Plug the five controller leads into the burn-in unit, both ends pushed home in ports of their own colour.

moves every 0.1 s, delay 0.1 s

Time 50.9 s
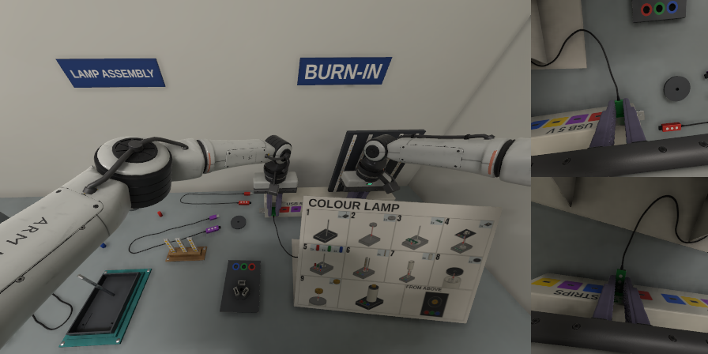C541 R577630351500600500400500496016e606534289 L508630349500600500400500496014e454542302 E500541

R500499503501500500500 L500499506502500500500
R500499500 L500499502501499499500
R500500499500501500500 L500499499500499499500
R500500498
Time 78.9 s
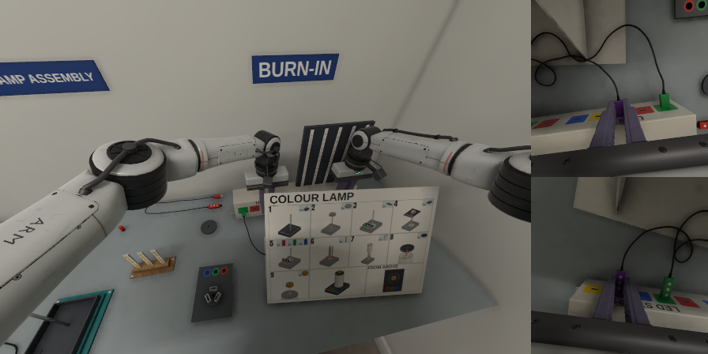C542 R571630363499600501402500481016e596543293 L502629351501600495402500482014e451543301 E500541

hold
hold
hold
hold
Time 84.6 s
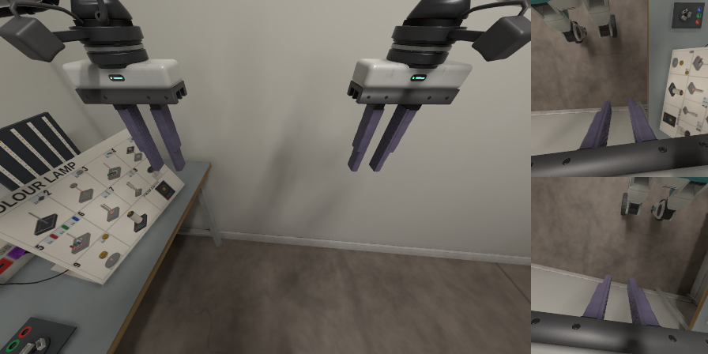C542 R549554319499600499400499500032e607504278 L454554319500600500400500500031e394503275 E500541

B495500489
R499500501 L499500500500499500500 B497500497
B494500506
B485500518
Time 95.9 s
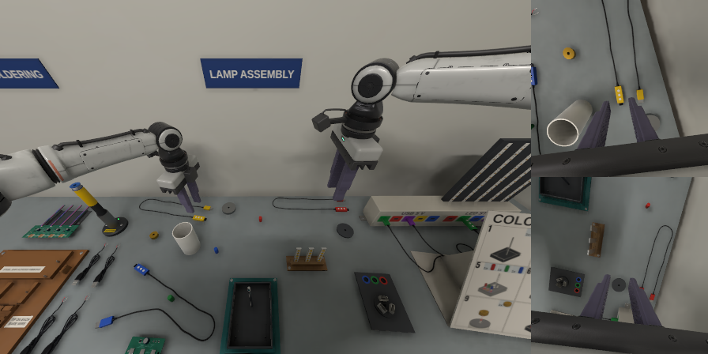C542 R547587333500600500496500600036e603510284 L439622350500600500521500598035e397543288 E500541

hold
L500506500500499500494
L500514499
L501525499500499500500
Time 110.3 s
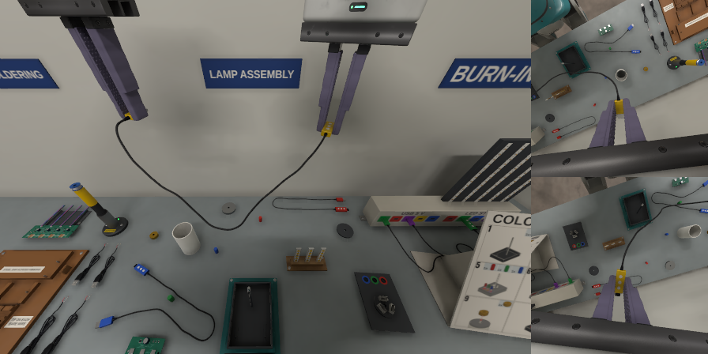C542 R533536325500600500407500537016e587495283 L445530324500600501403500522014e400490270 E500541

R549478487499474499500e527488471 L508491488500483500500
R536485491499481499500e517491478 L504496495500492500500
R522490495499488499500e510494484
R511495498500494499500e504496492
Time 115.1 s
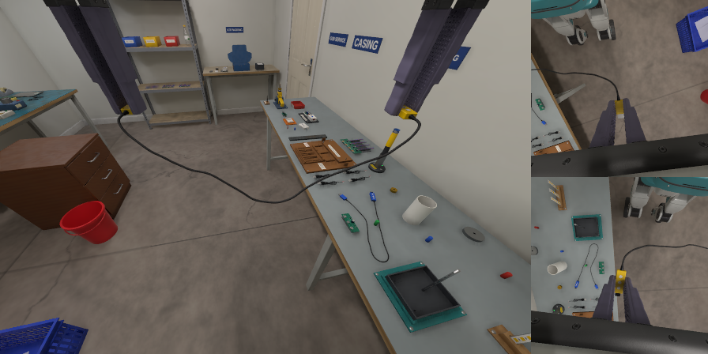C542 R553527319500600500400500500016e601488268 L448527319500600500400500500014e402486267 E500541

B453502451
R501499499500501500500 L501499499 B447503444
B441503437
B437504432
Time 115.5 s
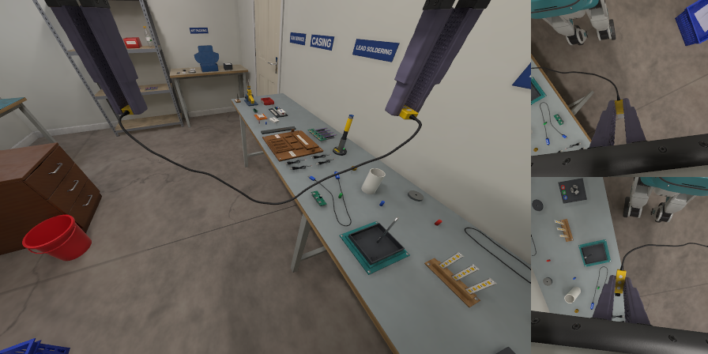C542 R554527319500600500400500501016e601488268 L449527320500600500400500500014e402486267 E500541

R501500498 B434504430
L500500500 B433505428
B433505427
B434505428
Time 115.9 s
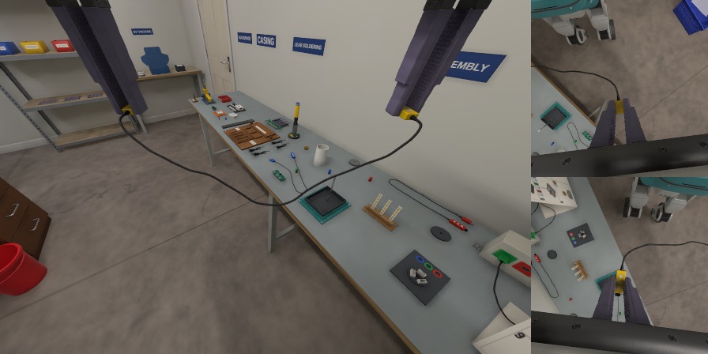C542 R554527319500600500400500501016e601488268 L449527320500600500400500500014e402486267 E500541

B436504431
B439503436
L499500500 B445503441
B451503447
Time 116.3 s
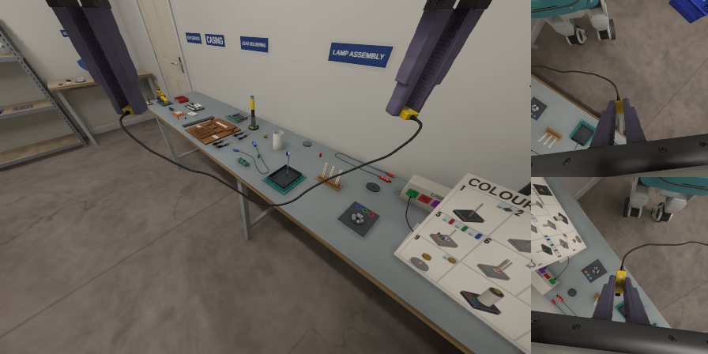C541 R554527319500600500400500501016e600488274 L449527320499600500400499500014e401486269 E500541

R498500502 B458502455
B466501464
B475501473
L499501501 B484500482
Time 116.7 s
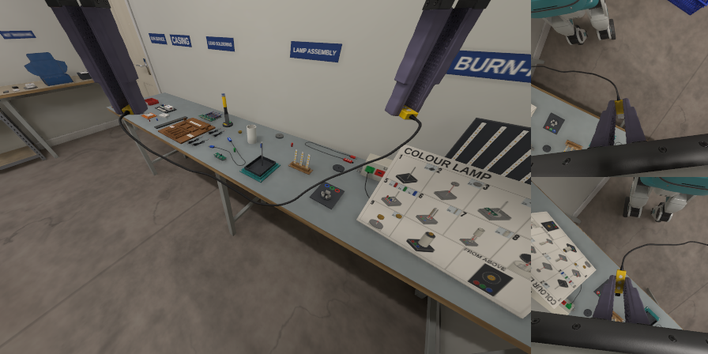C541 R554527319500600500400500501016e600488271 L449527320500600501400500500014e401487268 E500541

R498501502 L498501501 B494500492
B504500494
B513500486
B523499474
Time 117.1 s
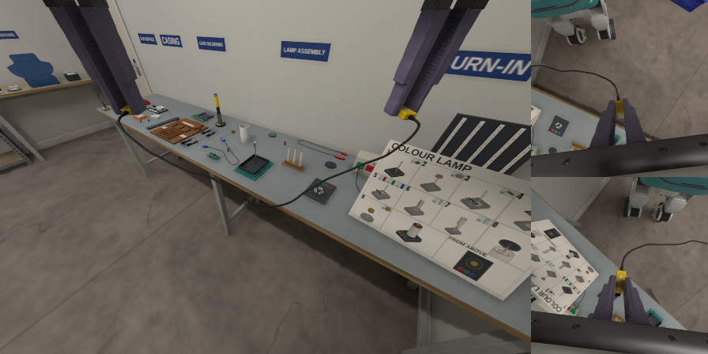C541 R553527319501600500400501501016e601488269 L448527320500600501400500500014e402487267 E500541

R502501501 B533499462
L502501502 B541498452
R501501502 B548497444
B555497437
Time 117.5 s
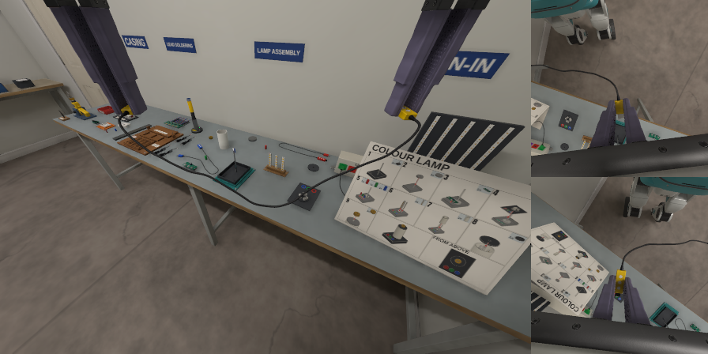C541 R553527319500600500400500501016e600488268 L449527320500600501400500500014e401487262 E500541

R502500500 B560496430
L501500502 B563496426
B566495423
B567495422
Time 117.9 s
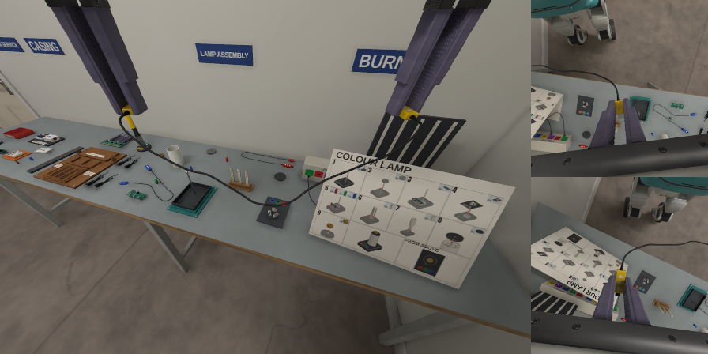C542 R554527319500600500400500501016e601488268 L449527320500600500400500500014e402487268 E500541

B566495423
B563496426
B560496431
B555496437
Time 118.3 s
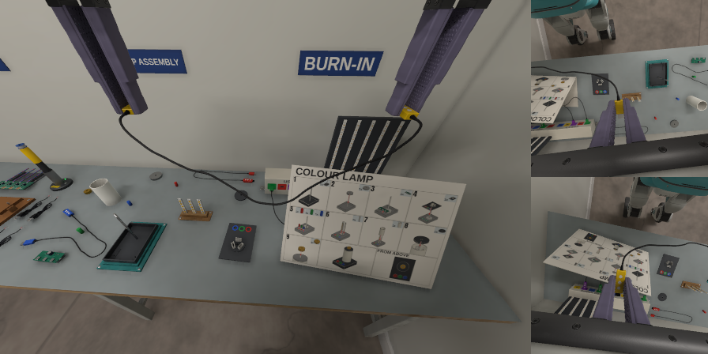C542 R554527319500600500400500501016e600488267 L449527320500600500400500500014e401486261 E500541

B548497444
B541498452
B533499462
R499499499 L499499498 B523500473
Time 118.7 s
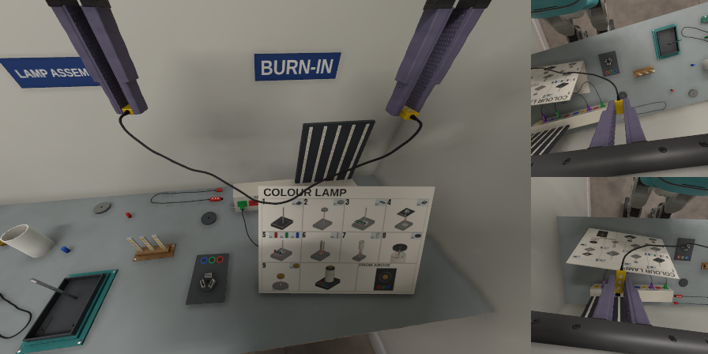C542 R554527319500600500400500501016e600488268 L449527320500600500400500500014e401486264 E500541

B513500484
R498499498 L498499497
hold
hold
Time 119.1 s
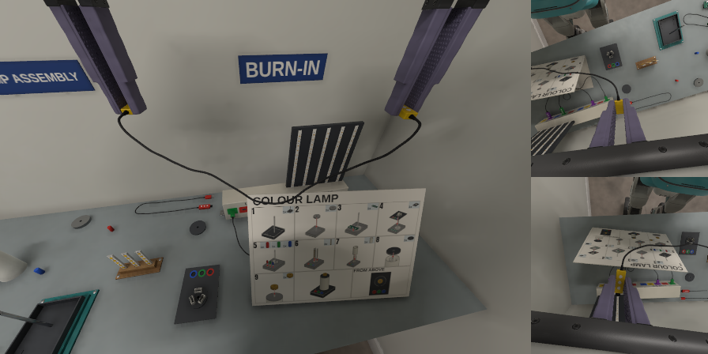C542 R553527319500600500400500501016e601488268 L448527319500600500400500500014e402487267 E500541

hold
hold
R503500506500505500500 L502500504500494500500
R506500512500511500500 L503500507500485500500
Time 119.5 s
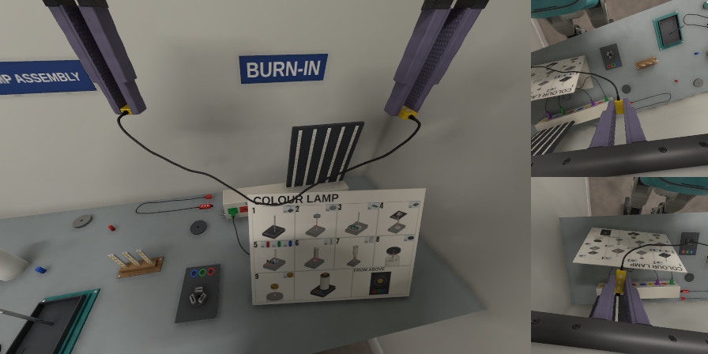C542 R554527320500600500400500504016e600488269 L449527320500600501400500496014e402486267 E500541

R512500522500518500500 L506500514500474500500
R517500532500525500500 L509500520499464500500
R520501539500531500500 L512500523499457499500e525492509
R521501542501534500500 L512501525500453499500e527493509
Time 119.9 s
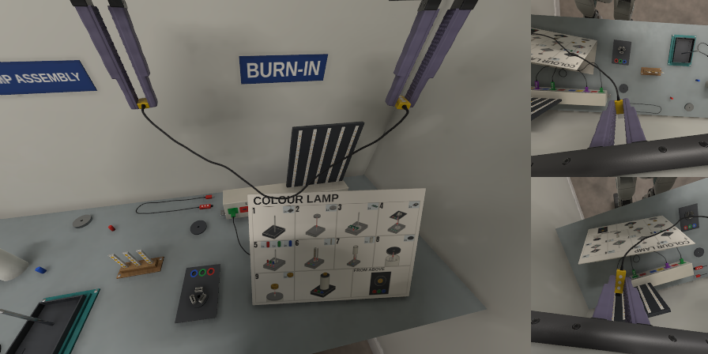C542 R559527331500600499406500533016e597489272 L452527326500600499410500456014e407485270 E500541

R522502541501534499500 L512502525501453500500e527496510
R520504537501531499500 L513505523500457500500e525499511
R516511530501523499500 L515511519500468499500
R513519522501515499500 L516519513501479499500
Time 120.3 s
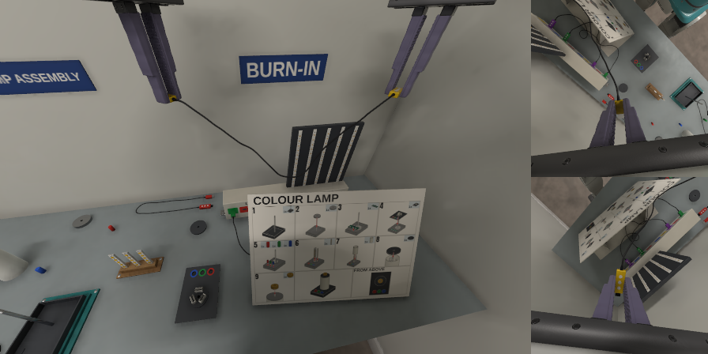C542 R569530349500600499434501575016e585492282 L458529338501600499461499408014e421484276 E500541

R510530514501508500500 L520531508501489500500
R510541508e522511498 L525541506500496500500
R510551507 L530551505500499499500e502517516
R510556507 L532556505
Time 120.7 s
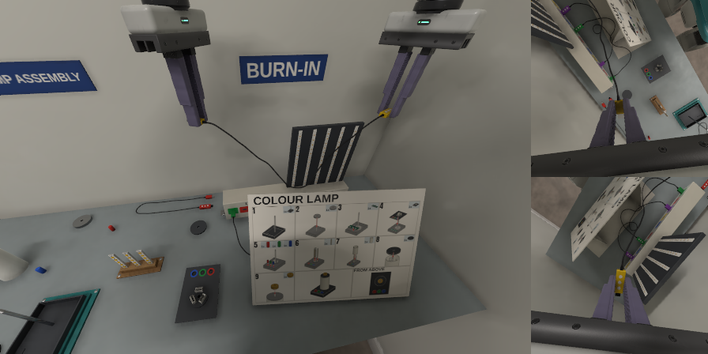C542 R573547354500600500439500580016e592498283 L469547341501600499471500404014e423489281 E500541

R509558507 L533558506
R509558507500499500500 L534559506500502499500
R508556507501493500500e512520504 L533557506500507499500e519522519
R505554506501485500500e509519504 L531555506500515499500e521524518
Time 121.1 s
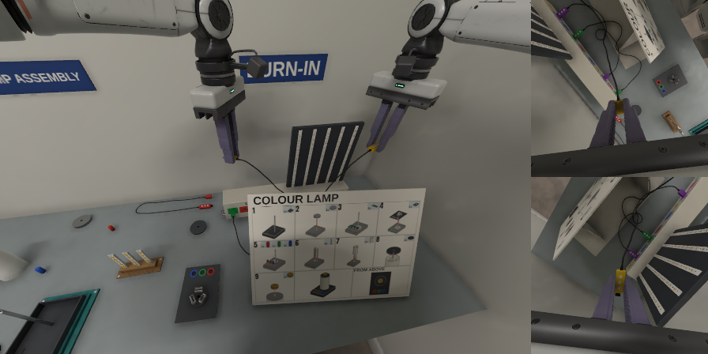C542 R577570356500600499438500578016e598506285 L481569343502600499469500405014e427496288 E500541

R501551504500473500500e506521506 L529551506501527499500e521529518
R498549504500463500500e504523507 L528549506501537499500e522532517
R495547503500456500500e502523507 L527546507500544500500e524534515
R494546503500454500500e500523507 L525545507500546500500e525536513
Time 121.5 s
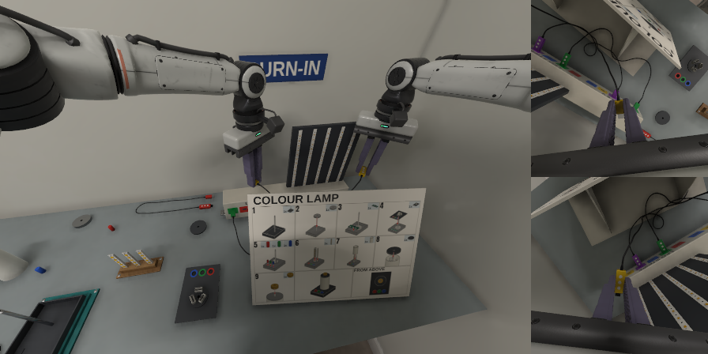C542 R576595358500600500406500535016e601518288 L496594346502600497424500435014e440513298 E500541

R494546502500459500500e499523507 L521546506501541500500e523535509
R495546502501467500500e498523506 L516547505501532499500e519533507
R497546501501479500500e498523506 L510546503501521499500
R499545500500490500500e497521504 L505544502500511500500
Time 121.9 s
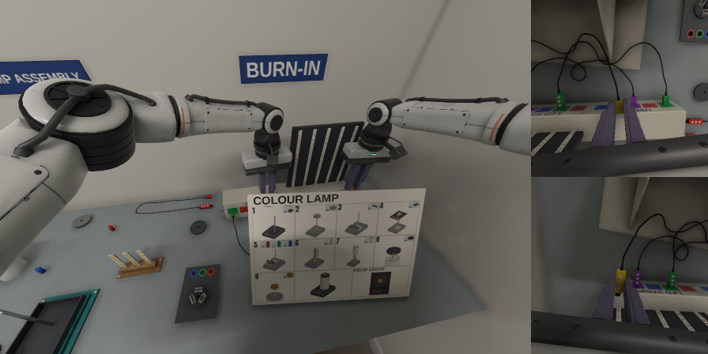C542 R575613359500600500401500488016e600525290 L503612348501600497403500476014e448524300 E500541

R499538499500496500500 L502538502
R500530499 L501530501501501500500
R500518500 L500519500
R500509500 L500510500
